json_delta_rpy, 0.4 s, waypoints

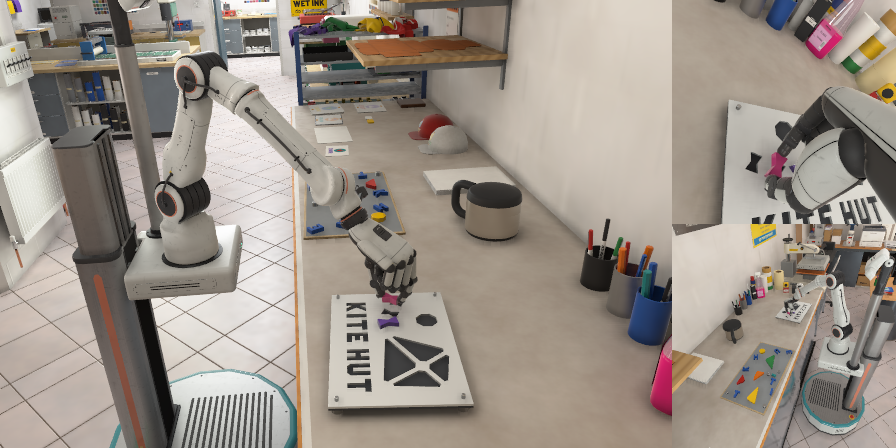R 577 -337 69, 1 0 -100, 82 -57 1, 18, tips 22 38 176, 22 91 178, 9 64 89, -14 60 80, -31 59 73. Base. Camera 378 -1397 764, 6 90 -43, 100 -9 -4

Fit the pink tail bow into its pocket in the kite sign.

{"arm": {"position": {"x": -3.3, "y": -18.5, "z": -9.6}, "rotation": {"roll": -0.5, "pitch": 0.1, "yaw": 1.7}, "grip": 0.02, "thumb": {"thumb_x": 0.8, "thumb_y": 10.0, "thumb_z": -2.0}, "index": {"index_x": 1.6, "index_y": -10.0, "index_z": -2.7}, "middle": {"middle_x": -0.1, "middle_y": -0.6, "middle_z": 0.3}, "ring": {"ring_x": -0.2, "ring_y": 0.4, "ring_z": -0.4}, "little": {"little_x": 0.7, "little_y": -0.2, "little_z": 0.6}}}
